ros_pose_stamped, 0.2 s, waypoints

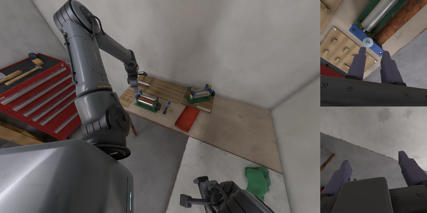R 320 24 243, 0 0 -100, 0 -100 0, 94. L 74 724 155, 0 0 -100, 0 -100 0, 31. Base. Head 82 52. Camera 171 74 754, 9 61 -79, 99 -14 0
right_pose: {position: {x: 0.3195, y: 0.0240, z: 0.2430}, orientation: {x: 1.000, y: 0.000, z: 0.000, w: 0.000}}
right_gripper: {position: 0.0940}
left_pose: {position: {x: 0.0735, y: 0.7242, z: 0.1552}, orientation: {x: -1.000, y: -0.002, z: -0.001, w: 0.000}}
left_gripper: {position: 0.0310}
base: {forward: 0.0000, left: 0.0000, turn_left: 0.000}
head: {pan: 1.426, tilt: 0.912}

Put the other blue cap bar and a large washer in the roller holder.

right_pose: {position: {x: 0.3195, y: 0.0240, z: 0.2429}, orientation: {x: 1.000, y: 0.000, z: 0.000, w: 0.000}}
left_pose: {position: {x: 0.0722, y: 0.7224, z: 0.1551}, orientation: {x: -0.996, y: -0.087, z: -0.001, w: 0.000}}
head: {pan: 1.424, tilt: 0.912}
